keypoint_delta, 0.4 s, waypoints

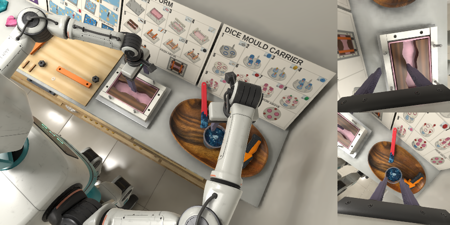R 178 750 211, 0 100 0, 100 0 -2, 45. L -125 916 470, 0 100 0, -50 0 -87, 91. Base. Camera 962, 0 94 33, 100 0 0

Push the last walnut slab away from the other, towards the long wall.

R500500500 L502500503501500501501500501 B500500500
